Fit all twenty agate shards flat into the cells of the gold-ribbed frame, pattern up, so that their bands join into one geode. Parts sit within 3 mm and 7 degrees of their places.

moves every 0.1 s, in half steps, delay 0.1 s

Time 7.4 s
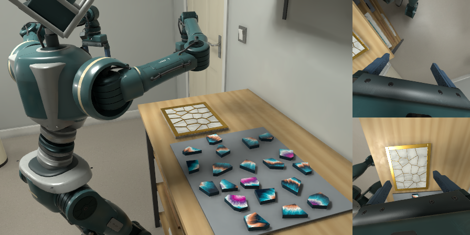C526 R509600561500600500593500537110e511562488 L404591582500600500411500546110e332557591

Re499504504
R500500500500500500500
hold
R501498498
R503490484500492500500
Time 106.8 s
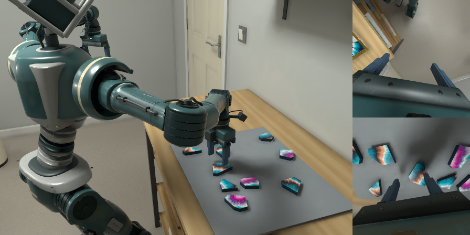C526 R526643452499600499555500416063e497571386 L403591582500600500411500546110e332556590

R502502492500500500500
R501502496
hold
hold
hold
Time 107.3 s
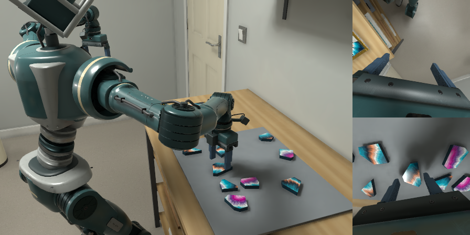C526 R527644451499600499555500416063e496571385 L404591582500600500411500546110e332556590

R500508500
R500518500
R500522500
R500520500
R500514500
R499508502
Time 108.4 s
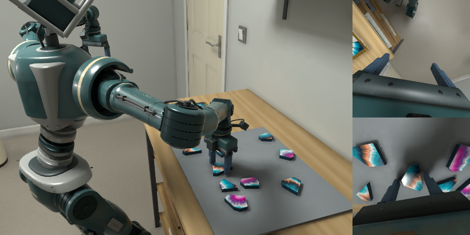C526 R527649451499600499555500416061e497571387 L404591582500600500411500546110e332556590

hold
hold
hold
R500488500500500500497
R499474502500498500497
R496468520500496500497
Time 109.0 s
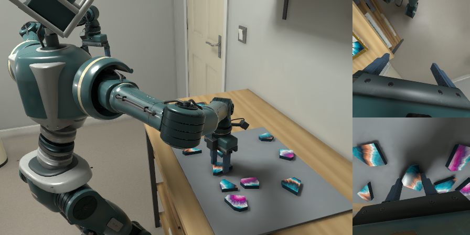C526 R527647451499600499555500416049e497571386 L404591582500600500411500546110e332556590

R490470541500494500497
R483472570500488500497
R476474593500484500497
R470478612500480500497
R467484622500478500497
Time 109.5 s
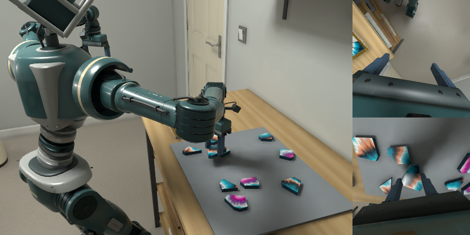C526 R523640467500600499563499422049e505572394 L404591582500600500411500546110e332556590

R468492626500478500500
R468498626500478500500e561502623
R466504625500478500500e547502625
R468508624502478501500e534504628
R469514616502478501500
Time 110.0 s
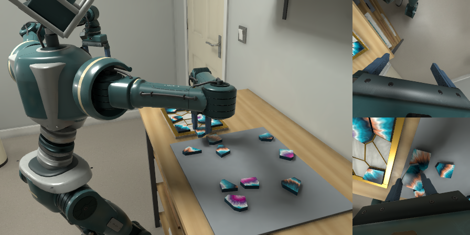C526 R515639500500600498577499437049e521574424 L404591582500600500411500546110e332557590

R472516604502480501500
R479516583500486500500
R483512562500490500500
R490508541502492499500
R494504525
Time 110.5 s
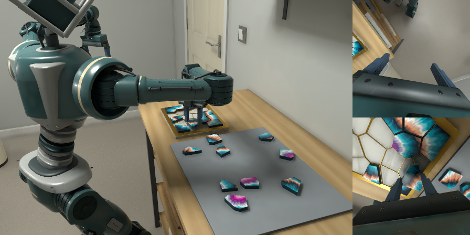C526 R509643523500600499586499449049e524577452 L404591582500600500411500546110e332556590

R498502512500498500500
hold
R500500500
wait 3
R500500500
hold
hold
R500508500
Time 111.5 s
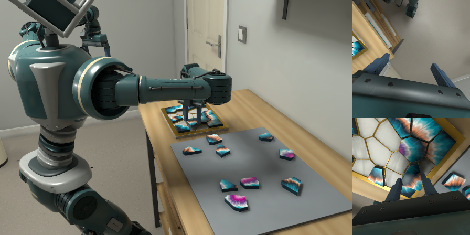C526 R509643525500600499586499449049e524577453 L404591582500600500411500546110e332556590

R500516500
R500520500
R500518500
R500512500
R500506500
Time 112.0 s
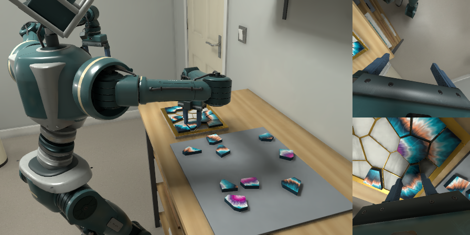C526 R509647525500600498586499449049e524579454 L404591582500600500411500546110e332556590

hold
R500502500502500501507
hold
hold
hold
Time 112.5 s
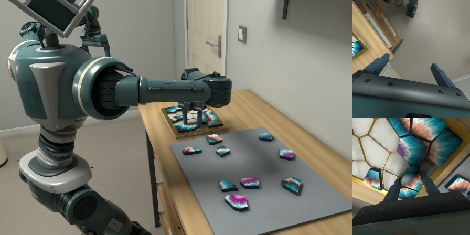C526 R509648525500600499586500449056e524579453 L404591582500600500411500546110e332556590

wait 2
R500490500
R501478496
R512474483500508500500
R528476465500520500513
R545478441500536500500
R561480418498546499500
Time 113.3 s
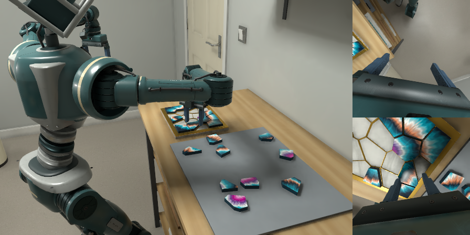C526 R512642520500600500581500441064e524577445 L404591582500600500411500546110e332556590

R572484403498554501500
R576488396499560502500
R579494390500564500500
R580498389498564499500
R582500389498562499500
